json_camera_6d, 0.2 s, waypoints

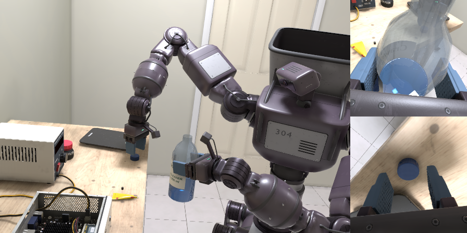R -154 124 1299, -10 94 34, -50 25 -83, 52. L 33 144 1039, -77 -8 63, 63 -20 75, 78. Camera 1516, 10 -94 -34
{"right": {"position": [-0.154, 0.124, 1.299], "rotation": [0.859, 0.252, -0.446, -0.502, 0.246, -0.829], "gripper": 0.052}, "left": {"position": [0.033, 0.144, 1.039], "rotation": [-0.067, -0.976, -0.207, 0.631, -0.202, 0.749], "gripper": 0.078}}

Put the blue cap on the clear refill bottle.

{"right": {"position": [-0.157, 0.139, 1.306], "rotation": [0.858, 0.251, -0.447, -0.503, 0.244, -0.829], "gripper": 0.052}, "left": {"position": [0.034, 0.143, 1.038], "rotation": [-0.064, -0.976, -0.207, 0.631, -0.201, 0.749], "gripper": 0.076}}
